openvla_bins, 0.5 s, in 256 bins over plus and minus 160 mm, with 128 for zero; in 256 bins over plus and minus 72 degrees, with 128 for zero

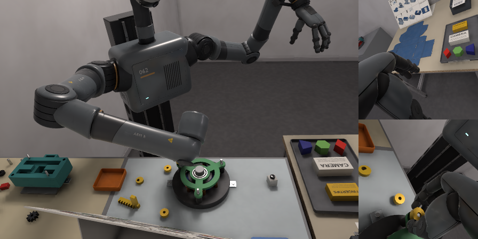R -1 133 824, 14 80 58, -47 -46 75, 17, tips 18 29 123, 25 63 123, 6 63 123, -13 40 64. L 480 -284 946, 12 80 59, -52 -46 73, 96, tips 17 13 122, 29 -106 123, 6 -107 125, -18 -107 121. Base. Camera 663, -12 -80 -58

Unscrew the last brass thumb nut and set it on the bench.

128 128 128 115 47 69 7 127 122 131 128 131 129 128 131 130 128 128 124 128 128 128 128 128 128 255 128 128 128 128 128 128 128 128 128 128 128 128 128 128 128
